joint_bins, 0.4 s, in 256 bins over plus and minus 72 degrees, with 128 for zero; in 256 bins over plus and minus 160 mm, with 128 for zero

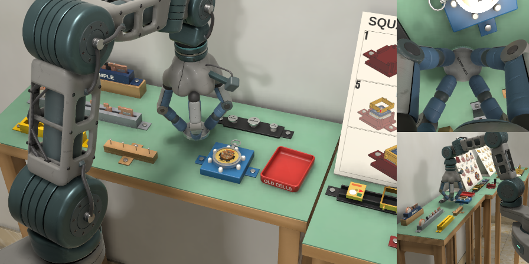R joints 57 -20 11 103 0 67 -127, 441 -353 49, 0 1 -100, -1 100 1, 33, tips 0 -27 155, 27 0 156, 0 26 155, -26 0 156. Torso joints 430. Camera -573 -354 847, 78 0 -63, -4 -100 -5

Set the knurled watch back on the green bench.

126 127 132 132 127 120 130 30 128 128 128 128 128 128 128 128 128 128 128 128 128
